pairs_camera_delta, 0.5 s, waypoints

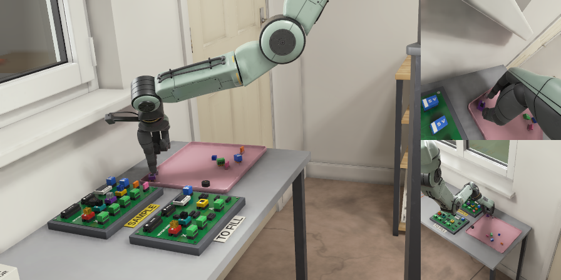R -156 64 1489, 9 93 35, -3 -35 94, 15, tips 19 32 149, 21 80 150, 8 52 89, -14 48 80. Camera 576, -9 -94 -32

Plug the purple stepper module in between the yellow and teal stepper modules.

position x=-6 y=+19 z=+6 rotation rx=+0.0 ry=-0.7 rz=-0.1 grip=-1 thumb thumb_x=+0 thumb_y=+0 thumb_z=+0 index index_x=+0 index_y=-2 index_z=+0 middle middle_x=+0 middle_y=+0 middle_z=+0 ring ring_x=+0 ring_y=+0 ring_z=+0
